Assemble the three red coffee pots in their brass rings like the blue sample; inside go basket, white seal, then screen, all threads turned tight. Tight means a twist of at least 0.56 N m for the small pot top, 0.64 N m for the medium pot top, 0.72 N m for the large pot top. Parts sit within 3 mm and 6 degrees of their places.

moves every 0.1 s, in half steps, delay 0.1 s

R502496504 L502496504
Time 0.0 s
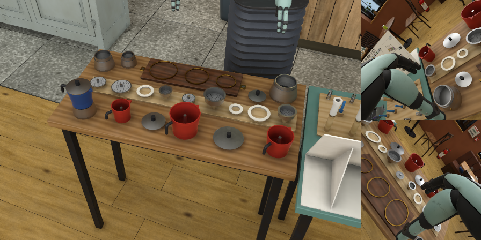C546 R490681572500600500494500400081t513490603i518589604m503590605e479588649 L576680535500600500505500600081t513510603i518411604m503410605e649656560

R503504501e498508496 L501504502e506484495
R503518501e497522495 L503520501e513466486
R503534501e499536494 L503536501e516464483
R503546501e495548494 L502546499e511472483
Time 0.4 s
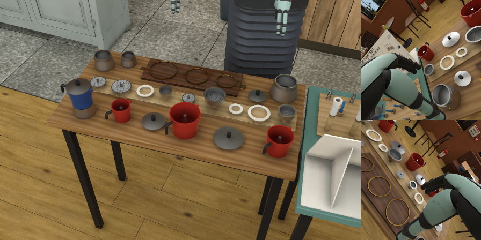C546 R490687572500600500495500400081t513490603i518589604m503590605e478592648 L576687535500600500505500600081t513510603i518411604m503410605e651651558

R503548501e495550494 L502546499503500501500e506482486
R501540502e504540495 L503536501e502486487
R502532504e514530497 L505530504500500500500e501484488
R503522505500500500500e533516494 L505518504e498478492
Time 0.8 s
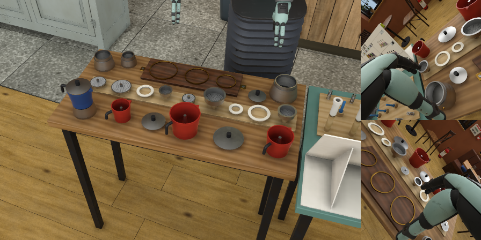C546 R490696571500600500495500400081t513490603i518589604m503590605e479601647 L576695534500600501505499600081t513510603i518411604m503410605e652647555

R503506505502500499500e529504496 L503502505498500501500e496468497
Re510500497 Le496476502
hold
hold
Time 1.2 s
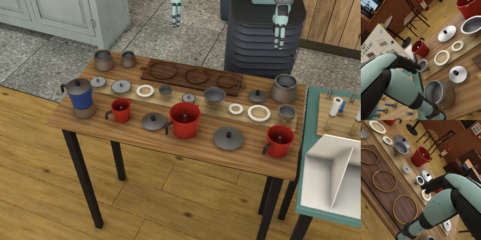C546 R490696572501600501494501400081t513490603i518589604m503590605e483602647 L576696535500600500505500600081t513510603i518411604m503410605e652642555

hold
hold
L503498501 B503494496
B509483490
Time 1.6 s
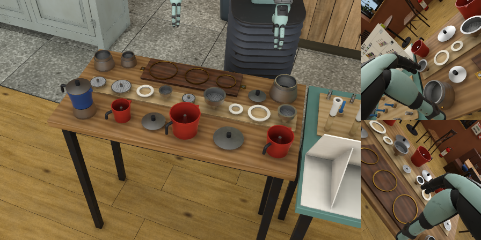C546 R489696572500600501494501400081t513490603i518589604m503590605e482602647 L574695534499600500506500600081t513510603i518411604m503410605e650642554

B514472484
B519462479
B523453474
B525447470
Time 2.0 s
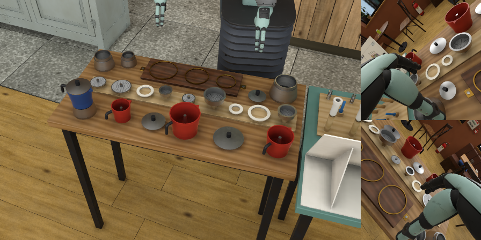C546 R464697571501600501487501401081t513490603i518589604m503590605e465602647 L546696528500600500513500599081t513510603i518411604m503410605e627643543

B526445469
B527445468
B525447470
B523452473
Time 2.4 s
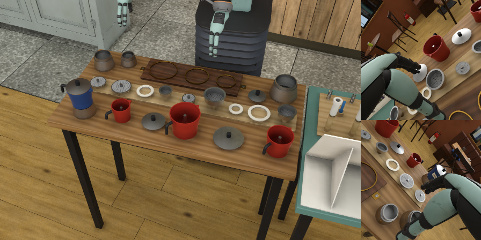C546 R432697574501600501477501403081t513490603i518589604m503590605e441602649 L510696523500600500523500597081t513510603i518411604m503410605e592642531

B520460477
B515469482
B509480489
B504492495
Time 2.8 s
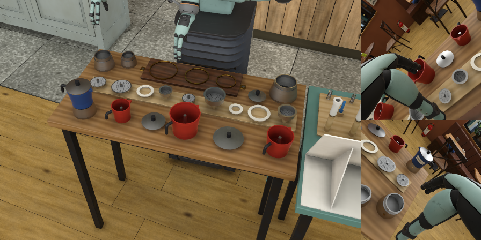C546 R416697576502600501473501404081t513490603i518589604m503590605e427602652 L491696522501600500527500596081t513510603i518411604m503410605e572642525

hold
R510494502
hold
hold
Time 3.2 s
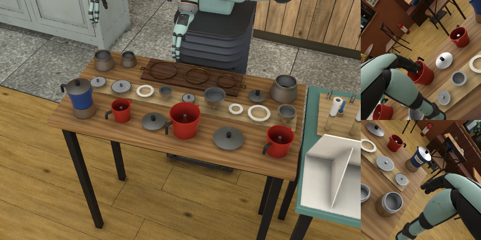C546 R418696577501600501473501404081t513490603i518589604m503590605e426602652 L493696522500600500527500596081t513510603i518411604m503410605e571642525

hold
hold
hold
hold
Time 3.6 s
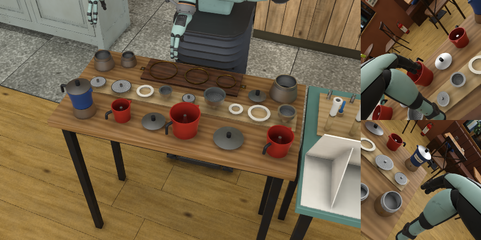C546 R417697577501600501473501404081t513490603i518589604m503590605e426602652 L492696522500600500527500596081t513510603i518411604m503410605e570642525

E509498
E532494
E561489
E582485
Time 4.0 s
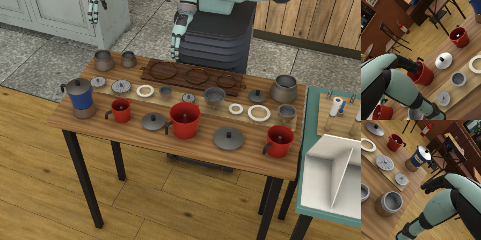C546 R417697577501600501473501404081t513490603i518589604m503590605e426602652 L492696522500600500527500596081t513510603i518411604m503410605e570643525

E584485
E563489
hold
hold
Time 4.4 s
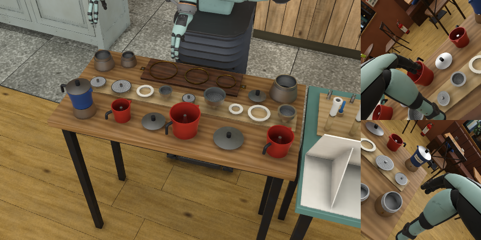C546 R417697577501600501473501404081t513490603i518589604m503590605e426602652 L492696522500600500527500596081t513510603i518411604m503410605e571642525

hold
hold
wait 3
L504498501502500499500
L515500494507502502500
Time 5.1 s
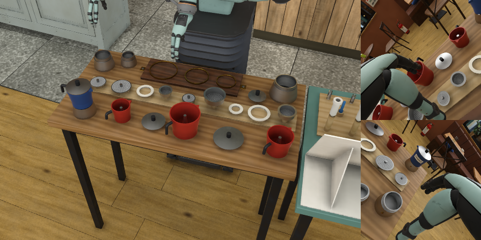C546 R417697577501600501473501404081t513490603i518589604m503590605e426602652 L492696522500600501527499596081t513510603i518411604m503410605e571643525

L535504484516504504500
L558508471525508507500e584550489
L584510459530512512500e619566495
L612510449527514515500e645566513
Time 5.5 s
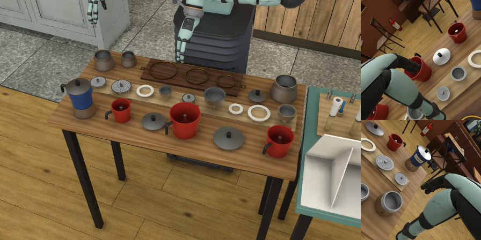C546 R417697577501600501473501404081t513490603i518589604m503590605e427602652 L504698516495598518534485593081t513510603i518411604m503410605e589652523

L636508443518514518500e658558536
L655506446507514519500e661546560
L667502452496516514500e659528584
L670496462483516507500e640502597
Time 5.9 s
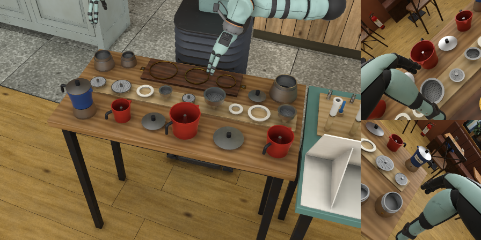C546 R417697576501600501473501404081t513490603i518589604m503590605e426602652 L532699505486595526544483588081t513510603i518411604m503410605e625662536

L661488475476516496500e616478602
L640480489471518487500e585462594
L612476497474518482500e558454581
L580480502479516483500e536458560
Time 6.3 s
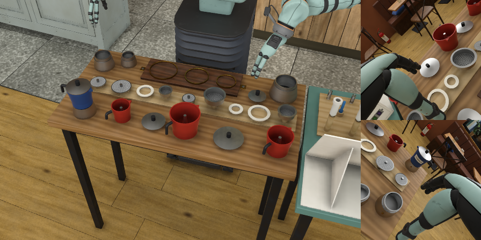C546 R417696577501600501473501404081t513490603i518589604m503590605e426602652 L565697500491599509556497583081t513510603i518411604m503410605e646654557

L549484503485512485500
L523490502493506491500
hold
L502498501
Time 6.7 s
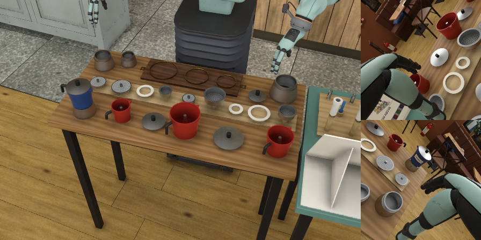C546 R417697577501600501473501404081t513490603i518589604m503590605e426602652 L575694500500600500561500579081t513510603i518411604m503410605e648649563

hold
hold
hold
hold
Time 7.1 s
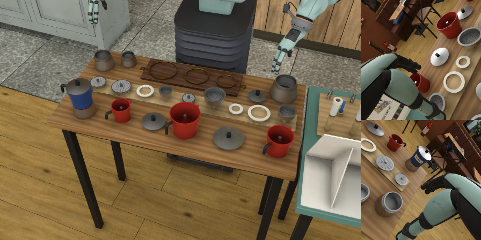C546 R417697577501600501473501404081t513490603i518589604m503590605e426602652 L575694500500600500561500579081t513510603i518411604m503410605e648649563

L499494504
hold
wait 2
Lt500502499i500497499m500499500
Lt500508496i500491495m500494497
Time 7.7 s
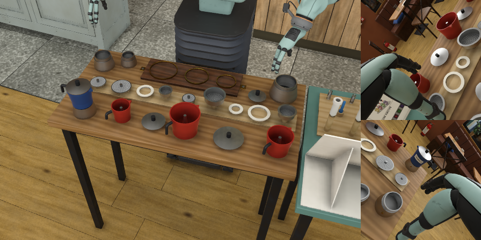C546 R417697576501600501473501404081t513490603i518589604m503590605e426602652 L575694500500600500561500579081t513512603i518409604m503410605e648648563

Lt499514492i500482489m500490494
Lt500517488i500483488m500483488
Lt499513490i500487490m500488491
Lt499508493i500492493m500490493
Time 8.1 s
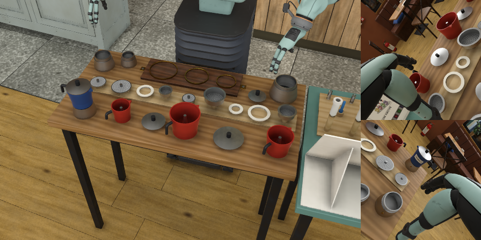C546 R417697576501600501473501404081t513490603i518589604m503590605e426602652 L575694500500600500561500579081t512528592i518393594m503395595e648648563

Lt500503497i500497496m500494496
Li500499498m500496497
Lt501501499
R499498498
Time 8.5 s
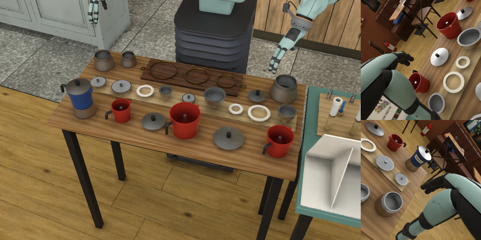C546 R417697576501600501473501404081t513490603i518589604m503590605e426602652 L575694500500600500561500579081t512531590i518390590m503389591e648648563

R497498490498498501500e480516502
R493500477496496501500e459536508
R493500460495494504500e439556505
R497500447495490504500e425574499
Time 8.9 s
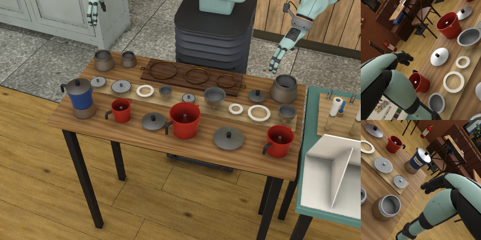C546 R416697569499600498477498403081t513490603i518589604m503590605e418609653 L575694500500600500561500579081t513531589i518390590m503389591e648648563

R505500436496488501500e418592488
R518498431496484501500e418606474
R529494427498480501500e427612456
R540492430500478500500
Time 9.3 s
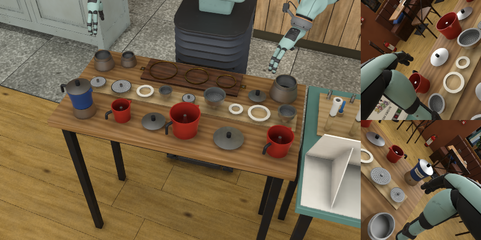C546 R421697553500600498490498401081t513490603i518589604m503590605e401631647 L575694500500600500561500579081t513531589i518390590m503389591e648648563

R548490436502476499500
R549486446502476499500
R545486460502478501500
R536488473502482501500
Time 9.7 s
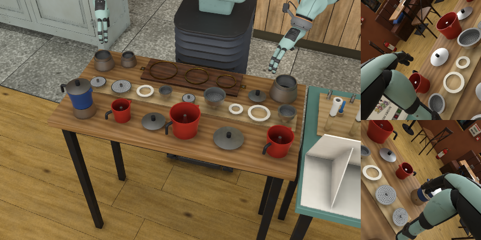C546 R431695542500600500507500400081t513490603i518589604m503590605e394650632 L575694500500600500561500579081t513531589i518390590m503389591e648648563

R523492487500490500500
hold
R501496502
hold
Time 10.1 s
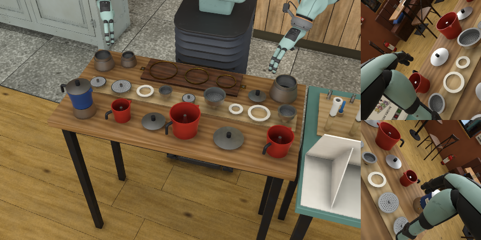C546 R433694541500600500510500401081t513490603i518589604m503590605e394652629 L575694500500600500561500579081t513531589i518390590m503389591e648648563

hold
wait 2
R501496504
hold
R499496504
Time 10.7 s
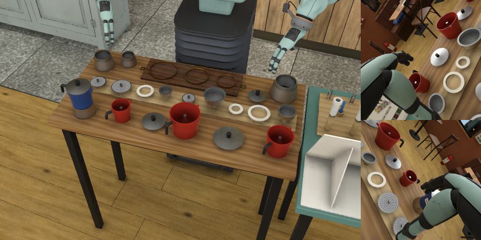C546 R433694541500600500510500401081t513490603i518589604m503590605e394652629 L575694500500600500561500579081t513531589i518390590m503389591e648648563

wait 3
Rt500499500i500501500
Rt500494498i500507497m500504498
Rt499487494i500515492m500511494
Rt500483489i500520487m500514491
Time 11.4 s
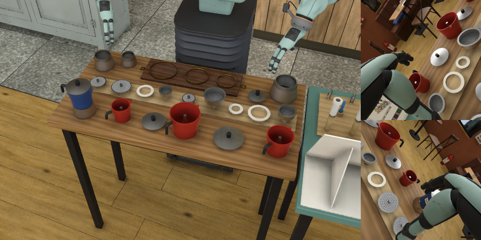C546 R433694541500600500510500401081t512484601i518595602m503594603e394652629 L575694500500600500561500579081t513531589i518390590m503389591e648648563

Rt499485488i500514489m500514490
Ri500510491m500510492
Ri500506493m500507494
Rt501498498i500502497
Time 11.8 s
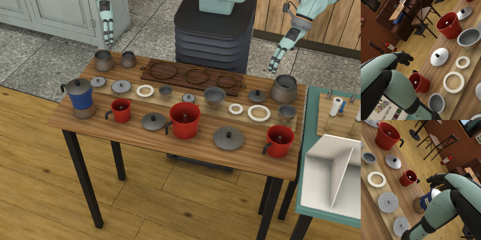C546 R433694541500600500510500401081t511470590i518610590m503608593e394652629 L575694500500600500561500579081t513531589i518390590m503389591e648648563

Rm500502498
R504508513500492500500t501505504i500492506m500494505
R511530532500478500500t500510508i500488509m500489509
R515546546500468500500t500511508i500488509m500489509
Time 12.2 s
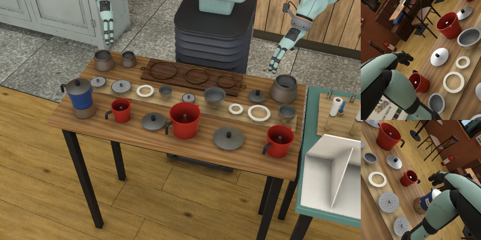C546 R433696543500600500515500401081t513471591i518607593m503607594e394651632 L575694500500600501561500579081t513531589i518390590m503389591e648648563

R515550552500464500500t500508506i500488508m500488508
R515552552500462500500t500505503i500488507m500487506
R517554551500462500500t500503502i500488506m500487504
R517554551500464500500t500504502i500487503m500488502
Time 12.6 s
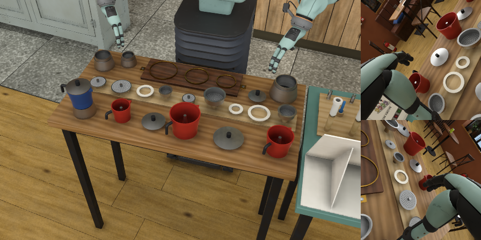C546 R437710555500600500545500411081t513482599i518590604m503589604e395648639 L575694500500600500561500579081t513531589i518390590m503389591e648648563

R516556549500464500500t500506503i500489501m500490501
R514556544502464499500t500508504i500495500
R510558535502468499500t500509504i500496500m500494500
R507544523500478500500t500511502
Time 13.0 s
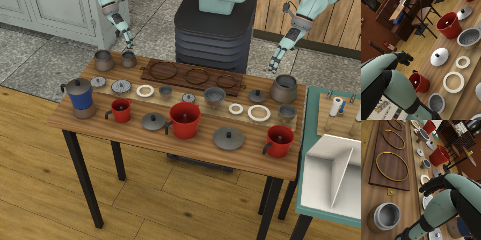C546 R440723564500600500567500425077t512490603i518579605m503579605e394652641 L575694500500600500561500579081t513531589i518390590m503389591e648648563

R503518512t500510501
Rt500506500
Rt500505500
Rt500505501i500496500m500498500
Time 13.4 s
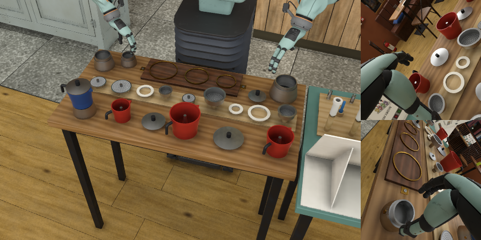C546 R441726566500600500570500428065t513500604i518577605m503577605e394653641 L575694500500600500561500579081t513531589i518390590m503389591e648648563

R498510501t500502500i500499500m500499500
R498530501m500500501
R499540502i500502500m500501500e499550496
R499538502e499544498
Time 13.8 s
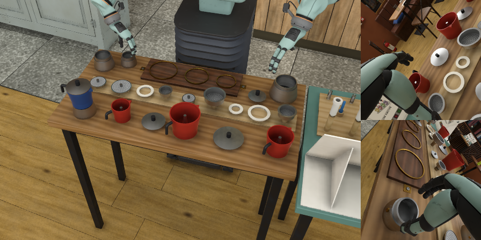C546 R440732565500600500570500428062t513502605i518576605m503576606e394659641 L575694500500600500561500579081t513531589i518390590m503389591e648648563

R501524502
R501508502
R501500502
hold
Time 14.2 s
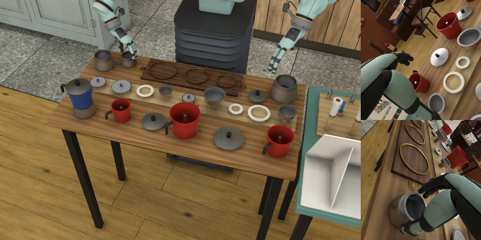C546 R440735565500600500569500428062t513502604i518577605m503577605e394662641 L575694500500600500561500579081t513531589i518390590m503389591e648648563

Rt500506500i500495500m500494500
Rt500511500i500489500m500489500
Rt500508500i500493500m500492500
Rt500505500m500499500
Rt501511499i500494499m500498499
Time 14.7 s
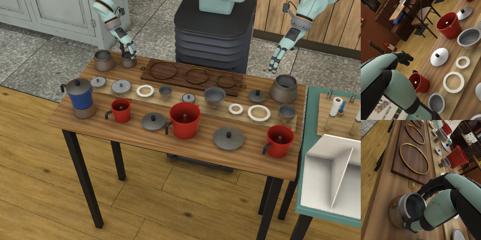C546 R440735565500600500569500428046t513511605i518569605m503569605e394662641 L575694500500600500561500579081t513531589i518390590m503389591e648648563

Rt501518497i500489499m500495499
R502484501t501518497
R508462500t501519497i499486498m500492499
R529450492
R561452481
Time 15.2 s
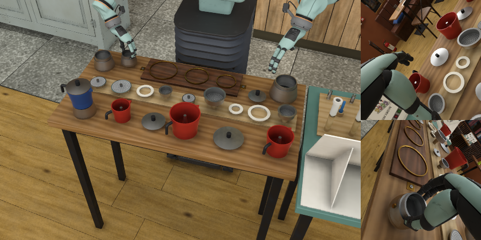C546 R442730565500600500569500428044t513512604i518568605m503568605e393659640 L575694500500600500561500579081t513531589i518390590m503389591e648648563

R585464472 L501498502
R597476468
R603486467
R605490466
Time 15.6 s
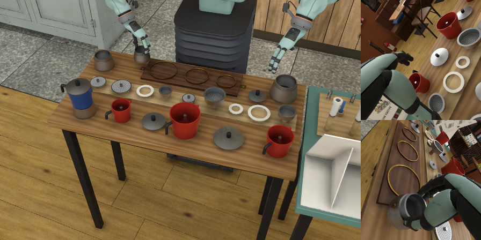C546 R461724558500600500570500428043t513512605i517568605m503567605e395674624 L575694500500600500561500579081t513531589i518390590m503389591e648648563

R607492467
R605492468
R605492468
R605492468
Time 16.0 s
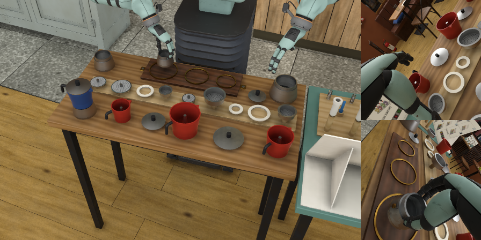C546 R484723550499600500570501428043t513512605i517568605m503567605e406688600 L575694500500600500561500579081t513531589i518390590m503389591e648648563

R603492467
R603492467e585526411
R603492469e590522420
R603492469
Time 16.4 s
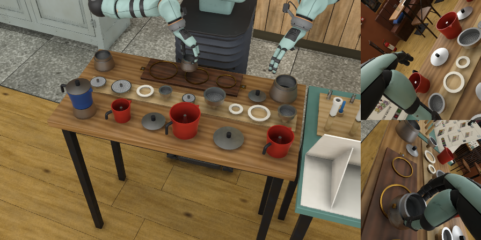C546 R510722542499600500570501428043t513512605i517568605m503567605e425693579 L575694500500600501561500579081t513531589i518390590m503389591e648648563

R599496468
R595500469
R582508475499500498500
R562520483t500520496i500487498
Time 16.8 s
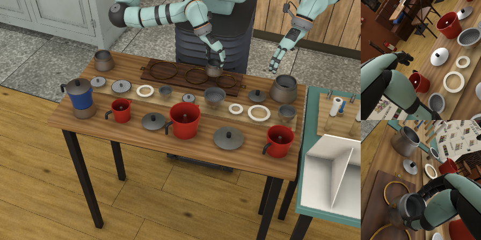C546 R531723534499600500570501428043t513512605i517568605m503567605e444693568 L575694500500600501561500579081t513531589i518390590m503389591e648648563

R537522490
R512510497
R498502501
R496498501
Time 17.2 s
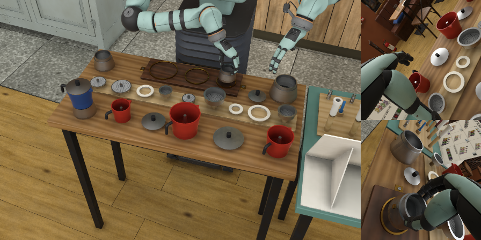C546 R537726533499600500570500428043t512512604i518568605m503568605e449695567 L575694500500600500561500579081t513531589i518390590m503389591e648648563

hold
hold
R499504502
R497510503
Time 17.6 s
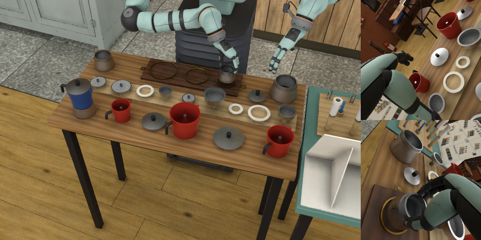C546 R537727533500600500570500428043t512512604i518568605m503568605e449696567 L575694500500600501561500579081t513531589i518390590m503389591e648648563

R497512503
R497512503
R499510502
R499508502
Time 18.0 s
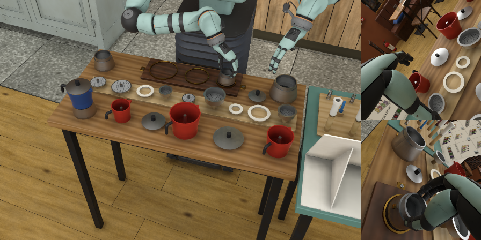C546 R536731533500600500570500428043t512512604i518568605m503568605e449698568 L575694500500600500561500579081t513531589i518390590m503389591e648648563

R499506502
R499506502
hold
hold
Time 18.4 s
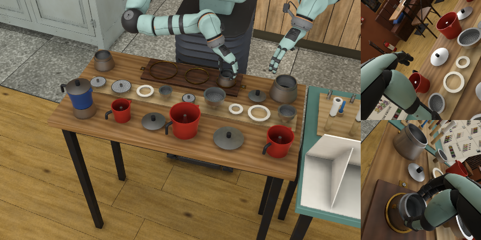C546 R536732533500600500570500428045t512511604i518568606m503568605e449699569 L575694500500600500561500579081t513531589i518390590m503389591e648648563

hold
R499498502t501510499i500493500m500496500
Rt500501500i500500501m500499500
Rt500499500i500501500m500501500
Rt500499500i500501500m500502500
Rt500498500i500502500m500502500
Rt500498500i500503500m500503500
Rt500491500i500508500m500508500
hold
